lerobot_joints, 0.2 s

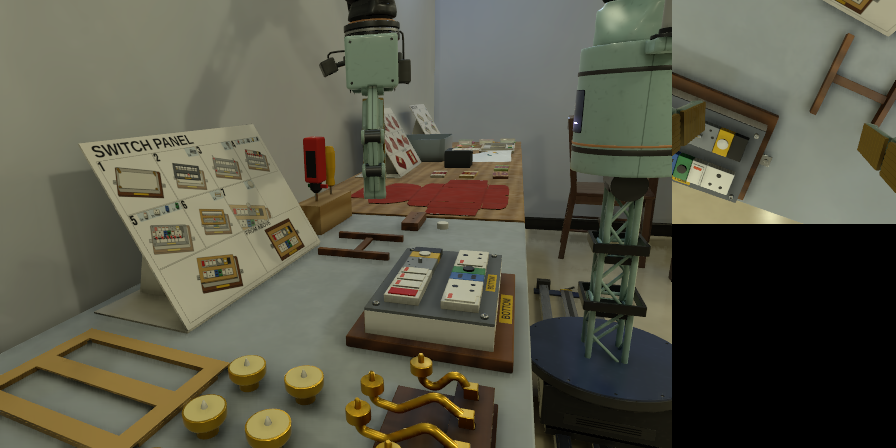R joints -58 63 81 1 36 41, 516 769 159, -1 0 -100, 27 -96 0, 168. Torso joints 345. Base. Camera 284 1505 304, 38 -89 -26, -92 -38 -5
{"j1.pos": -57.6, "j2.pos": 62.7, "j3.pos": 81.4, "j4.pos": 0.7, "j5.pos": 36.1, "j6.pos": 41.2, "grip.pos": 95, "t1.pos": 344.7, "forward.pos": 0.0, "left.pos": 0.0, "turn_left.pos": 0.0}

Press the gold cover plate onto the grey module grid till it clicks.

{"j1.pos": -55.3, "j2.pos": 63.6, "j3.pos": 79.5, "j4.pos": 0.0, "j5.pos": 36.9, "j6.pos": 54.0, "grip.pos": 95, "t1.pos": 344.7, "forward.pos": 0.0, "left.pos": 0.0, "turn_left.pos": 0.0}
